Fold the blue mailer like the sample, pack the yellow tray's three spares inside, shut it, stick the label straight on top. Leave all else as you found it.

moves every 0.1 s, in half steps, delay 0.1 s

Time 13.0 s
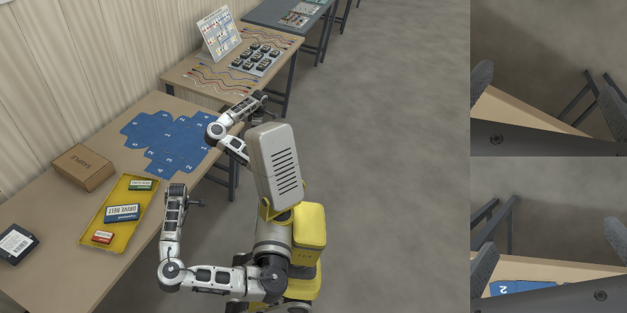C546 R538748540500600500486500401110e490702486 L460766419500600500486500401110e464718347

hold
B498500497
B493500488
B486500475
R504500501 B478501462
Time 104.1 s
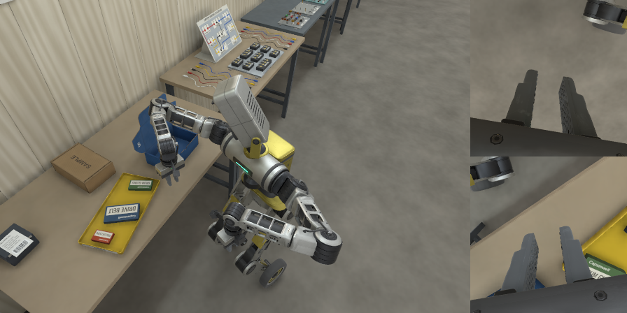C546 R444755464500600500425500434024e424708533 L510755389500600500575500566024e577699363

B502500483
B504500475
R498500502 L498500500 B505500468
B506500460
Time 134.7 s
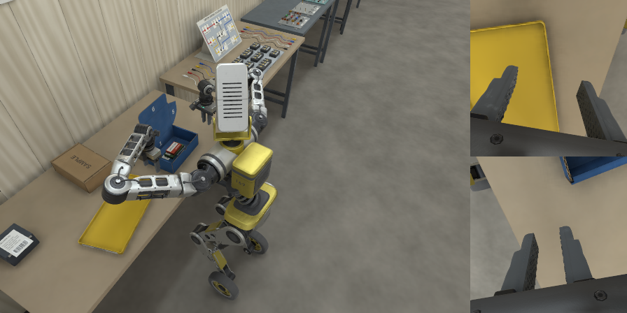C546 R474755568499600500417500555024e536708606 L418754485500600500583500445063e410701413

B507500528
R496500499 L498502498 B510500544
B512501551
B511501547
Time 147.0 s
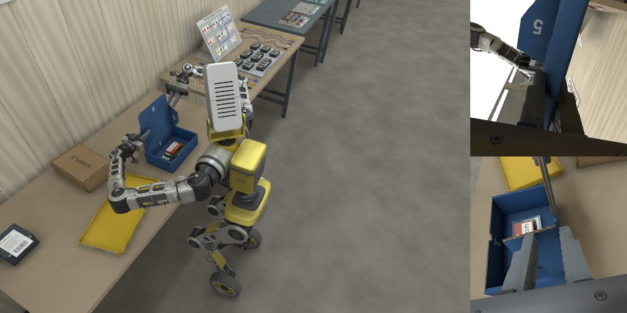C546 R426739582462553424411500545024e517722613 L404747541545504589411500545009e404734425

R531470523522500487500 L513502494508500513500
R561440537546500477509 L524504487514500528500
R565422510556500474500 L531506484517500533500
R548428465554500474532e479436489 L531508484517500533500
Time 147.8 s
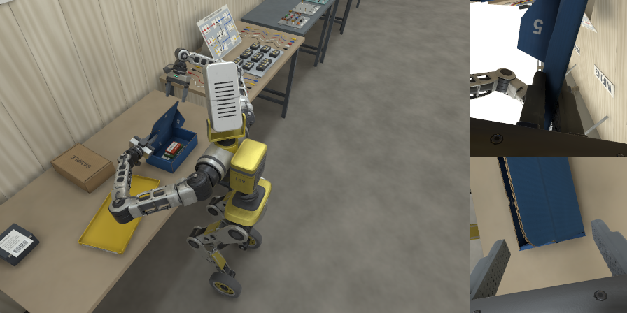C546 R435722573481590461411500545086e509705609 L413749537543504590417462541009e406738417

R463522393515500494500e427468463 L526518488518502531500
R467538396504500499504e440486469 L524520489516502531500
R475544411e453496477 L517516492513500524500
R482540431 L509510493508500513500
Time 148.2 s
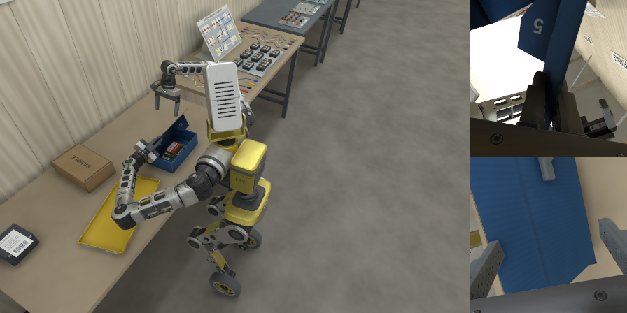C546 R427727548486595473411500545100e492697602 L419754534543503590431437535009e408743414

R491524462 L505504497
R498510488 L502502498502500502500
hold
hold
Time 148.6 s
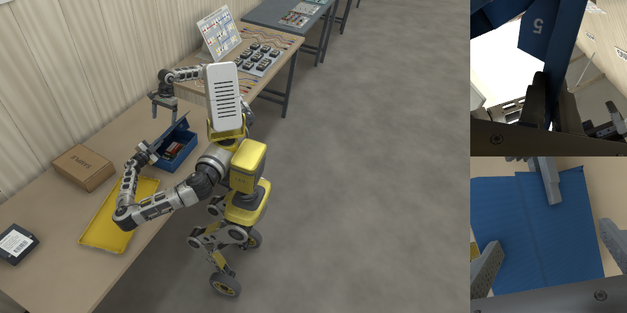C546 R425732540486595472411500545100e487697599 L420754533542503591434433533009e409745413

R513514494
R528532488502500502500 L502502500502502502500
R533546485 L502502498503502505500
R531556484502500502500 L502502498504500503500
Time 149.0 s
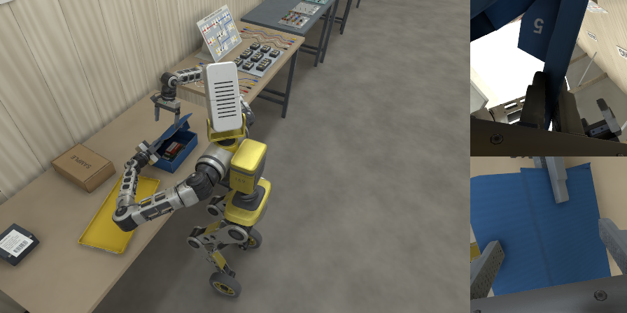C546 R429736539485595473411498545100e489698600 L420755533543503590435431533009e409745413

R524564489503498505500 L502502498503498505500
R515566494503498507500 L504502499505498505500
R502562500503500507500 L504502499505500507500
R491556505505500507500 L505502497507500507500
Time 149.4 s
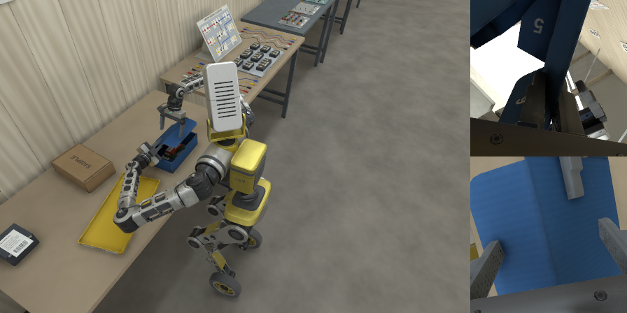C546 R433747537482595474411495545099e491703603 L421756532543503590439427531009e410747412

R483548508507500509500e498508502 L505504497507500507500
R478540511507500509500 L507506497507500509500
R476532513505500509500 L509506497507500509500
R474528514503500507500 L509506495507500509500
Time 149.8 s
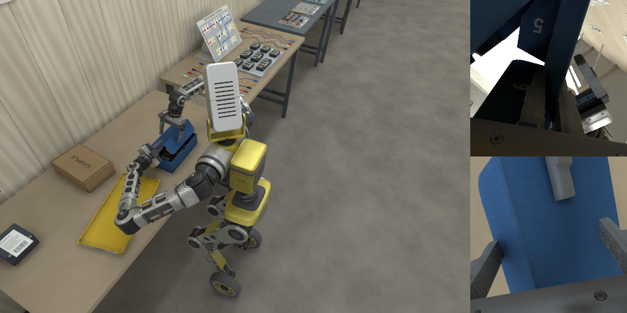C546 R429757538477595477411489545100e491706604 L422758532542503591445421528009e411748411

R480526511 L511510496508502513500
R489528506 L513516494510502518500
R495528503 L513518494511504520500
R500528502 L515518494511504518500
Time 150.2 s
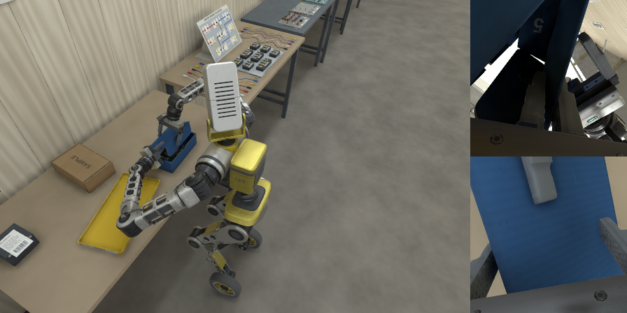C546 R427763539476594477411488545101e490709604 L423761531540503592455414523009e412751410

R502526500 L515518494511504518500
R504524499 L515516494510504516500
R502514500 L511510496507504509500
R500504502502500502500
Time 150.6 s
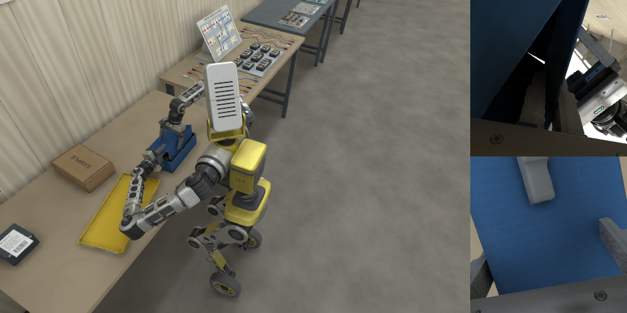C546 R428768538475594477411487544100e490711605 L425764530540502591466407517009e414755409

hold
R495500503
R500500502
R519500493500500498500
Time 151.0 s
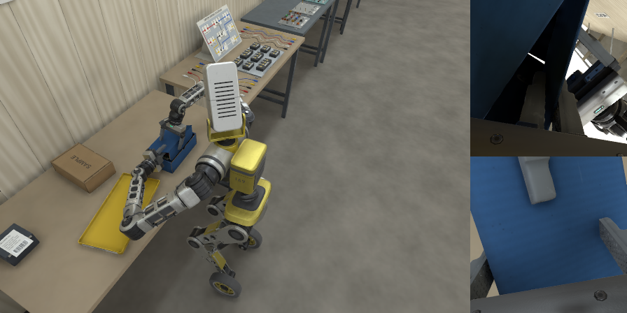C546 R429768538475594477411487544100e490711605 L425764530540502591467407517009e415755409

R537498483499500496503
R528498486 L505502497
R513500494500500498505 L497504493502500500509
L489506482
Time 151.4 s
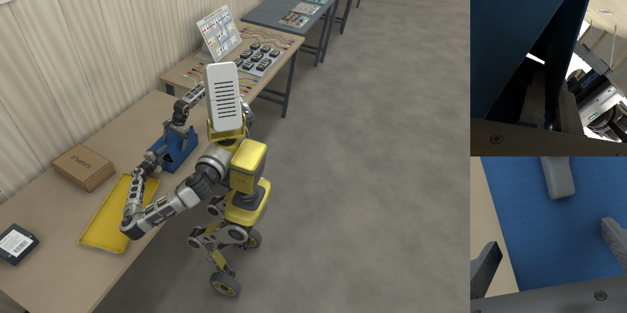C546 R434768536476594477411488545104e491711605 L426764530543502590467407518009e414755409

L484508469502498500510e510494475
L482508461
L480502459500500500505
L480500455
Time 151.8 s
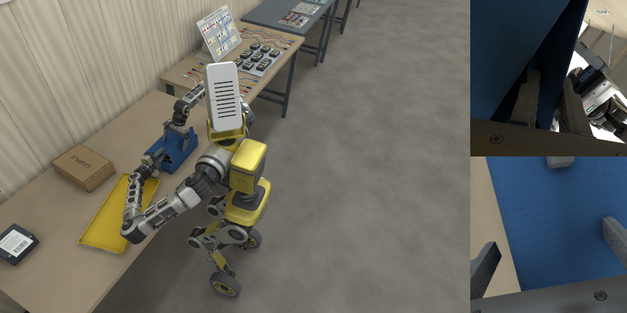C546 R434768536477594477411489544107e491711605 L423765523542501591467407517024e416754405

R500504500498500498500 L480500455
R504508499497500495500 L489492468
R507516497497500491500 L496484485
R507522497496500489500 L503480492
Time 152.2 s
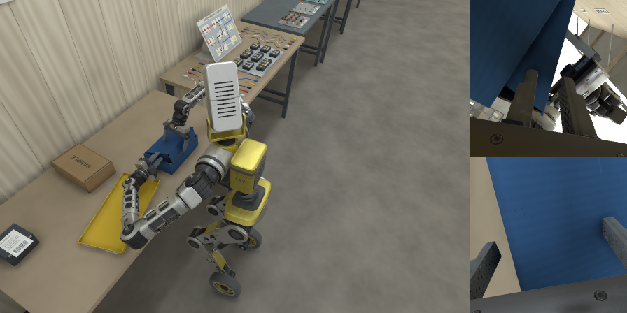C546 R434768536477594476411490545107e491711606 L420764515542501591467407517024e419752398

R507524497496500489500 L503480492
R504522499496500489500 L503480490
R502520498496500489500 L503480490
R500518500 L503480490
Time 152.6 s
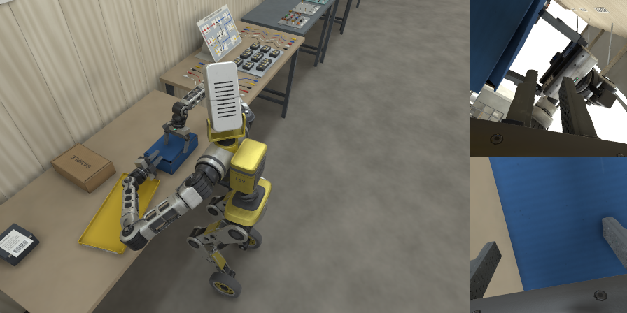C546 R436772535484595474410497544107e490713605 L421760513542501591467407517024e420749396

R500514500 L503480492
L501488496
R499506504 L493496493498498500500
R491496523501500496500 L465498460494488501500
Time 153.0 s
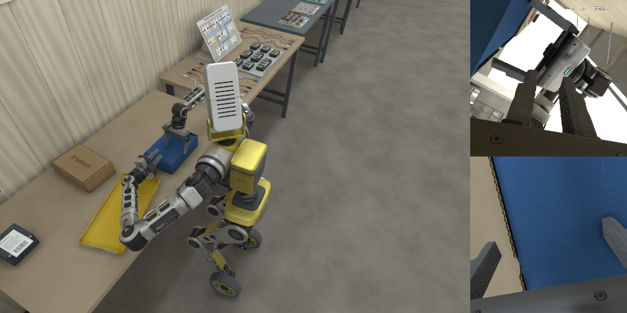C546 R436774535485595473410498545106e489714605 L421756512542501591467407517024e420747394

R481484546503500494484 L435496424491478503500
R478474555503500494500 L421496407489476504500
R481468558505500497465e518484505 L419496405487474504500
R496462570504502499500e537484512 L419496407488474502500
